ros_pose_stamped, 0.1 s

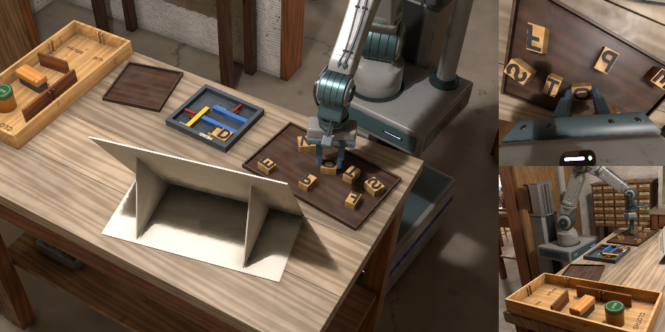R 487 126 36, 0 1 -100, 51 -86 0, 37. Camera 1511 743 1224, -54 -45 -71, -63 77 -2
pose: {position: {x: 0.4867, y: 0.1260, z: 0.0356}, orientation: {x: -0.964, y: -0.266, z: -0.001, w: 0.002}}
gripper: {position: 0.0371}

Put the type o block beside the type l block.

pose: {position: {x: 0.4865, y: 0.1259, z: 0.0357}, orientation: {x: -0.964, y: -0.266, z: 0.001, w: 0.001}}
gripper: {position: 0.0000}
